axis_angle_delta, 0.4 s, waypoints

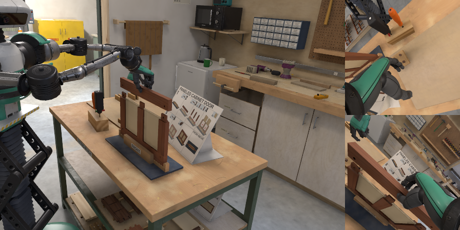R 555 182 331, 6 9 -99, 55 83 10, 13, tips 20 39 121, 22 68 124, 3 65 123, -10 40 66, -21 39 60. L 427 611 217, 36 37 -86, 53 67 52, 70, tips 15 -4 125, 23 -89 125, 6 -89 125, -10 -40 66, -21 -39 59. Base. Camera 829 -1025 700, -10 93 -37, 99 13 6

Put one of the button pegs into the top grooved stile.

right position: -0.2 -0.3 -0.9; rotation: -0.92 0.20 -0.35 0.7; gripper: 0.0; thumb: 0.2 3.2 -2.0; index: -0.1 -1.8 -0.6; middle: 0.1 -1.4 -0.7; ring: 0.0 0.0 0.0; little: 0.0 0.0 -0.1
left position: 0.0 0.0 0.0; gripper: 7.1; thumb: 0.0 0.0 0.0; index: 0.0 0.0 0.0; middle: 0.0 0.0 0.0; ring: 0.0 0.0 0.0; little: 0.0 0.0 0.0
base: 0.0 0.0 0.0
